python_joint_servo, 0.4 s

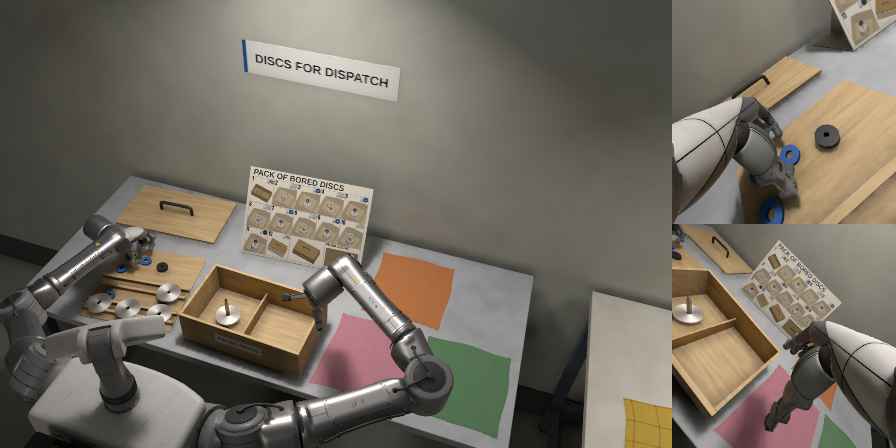R joints 68 74 -52 115 -107 69 -138, 576 -209 233, 0 0 -100, 95 30 0, 104, tips 9 -10 133, 25 112 135, 6 113 135, -11 113 131. L joints 36 56 -30 80 61 -55 16, 740 465 32, -1 -12 -99, -100 8 0, 30, tips 14 -19 122, 17 -83 124, 6 -47 81, -11 -44 71. Torso joints 691. Base. Camera -433 -581 1539, 70 23 -68, 33 -95 2
right.servo_j([1.179, 1.284, -0.905, 2.004, -1.874, 1.213, -2.415])
right.gripper.move(0.104)
right.move_thumb(0.009, -0.010, 0.133)
right.move_index(0.025, 0.112, 0.135)
right.move_middle(0.006, 0.113, 0.135)
right.move_ring(-0.011, 0.113, 0.131)
left.servo_j([0.632, 0.975, -0.524, 1.389, 1.071, -0.966, 0.280])
left.gripper.move(0.030)
left.move_thumb(0.014, -0.019, 0.122)
left.move_index(0.017, -0.083, 0.124)
left.move_middle(0.006, -0.047, 0.081)
left.move_ring(-0.011, -0.044, 0.071)
torso.move(0.691)
base.move(0.000, 0.000, 0.000)

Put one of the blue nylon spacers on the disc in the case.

left.servo_j([0.621, 0.954, -0.511, 1.342, 1.120, -0.939, 0.243])
left.move_middle(0.006, -0.046, 0.080)
